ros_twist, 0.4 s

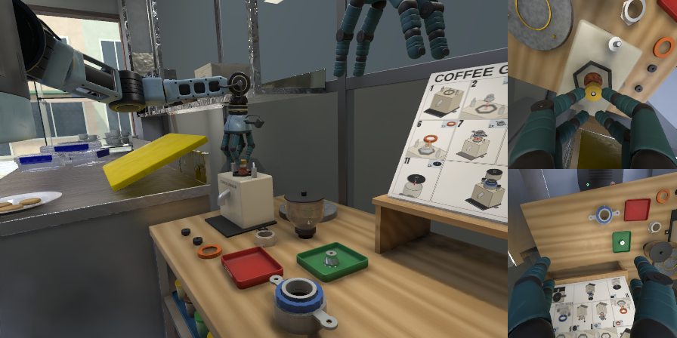R 565 -78 389, 0 0 -100, 0 100 0, 112, tips 19 -66 131, 19 66 131, -19 66 131, -19 -66 131. L 520 449 199, -5 7 -100, -84 -54 0, 20, tips 19 19 131, 19 -17 131, -19 -13 129, -19 12 129. Base. Camera 256 -387 324, 35 92 -18, 93 -36 -6

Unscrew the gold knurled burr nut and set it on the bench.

right_twist: {linear: {x: 0.000, y: 0.000, z: 0.000}, angular: {x: 0.00, y: 0.00, z: 0.00}}
right_gripper: {position: 0.112}
right_thumb: {thumb_x: 0.000, thumb_y: 0.000, thumb_z: 0.000}
right_index: {index_x: 0.000, index_y: 0.000, index_z: 0.000}
right_middle: {middle_x: 0.000, middle_y: 0.000, middle_z: 0.000}
right_ring: {ring_x: 0.000, ring_y: 0.000, ring_z: 0.000}
left_twist: {linear: {x: -0.012, y: -0.012, z: 0.001}, angular: {x: 0.00, y: -0.01, z: 0.88}}
left_gripper: {position: 0.003}
left_thumb: {thumb_x: 0.000, thumb_y: -0.040, thumb_z: -0.017}
left_index: {index_x: 0.000, index_y: 0.059, index_z: -0.031}
left_middle: {middle_x: 0.000, middle_y: 0.057, middle_z: -0.031}
left_ring: {ring_x: 0.000, ring_y: -0.056, ring_z: -0.032}
cmd_vel: {linear: {x: 0.000, y: 0.000}, angular: {z: 0.000}}
